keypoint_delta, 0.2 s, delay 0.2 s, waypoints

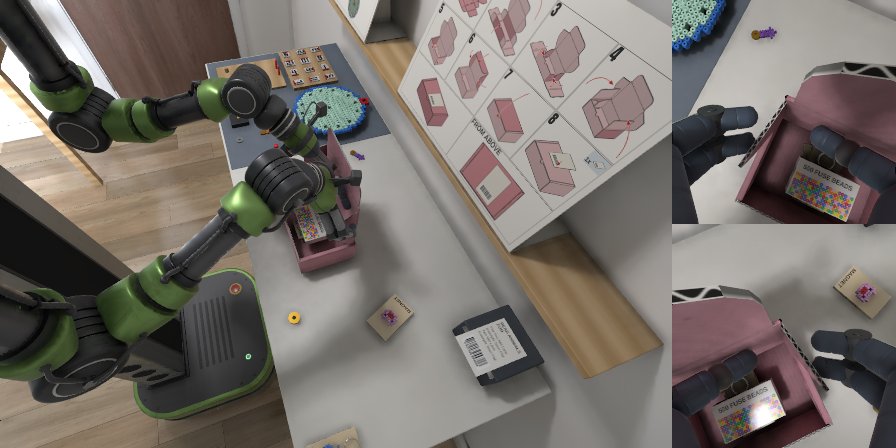R 46 564 361, 52 85 -4, -1 -4 -100, 41, tips 0 -29 130, 12 28 131, -12 29 130. L -16 564 533, 38 85 37, 64 4 -76, 40, tips 0 29 129, 12 -28 131, -12 -29 130. Base. Camera 723, 3 85 53, 100 -3 0

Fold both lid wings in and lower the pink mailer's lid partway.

R498500505502500493499501502t500498500i500500500m500499500 L501501495503499501494499505t500502501i500501499m500503499 B500500500
